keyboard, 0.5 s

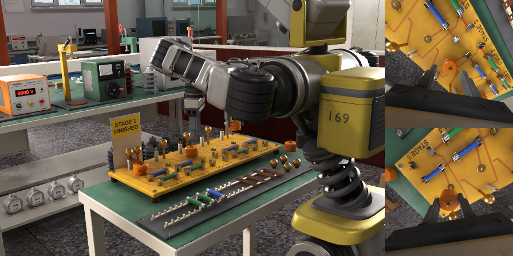R 144 383 1440, 0 100 0, -93 0 -38, 43. L -3 371 1295, -2 100 1, -20 0 -98, 58. Base. Camera 483, -1 27 96, 100 3 0

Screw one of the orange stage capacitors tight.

R> a3 f25 s6 q13 x10 L> a10 f14 s3 q18 l1
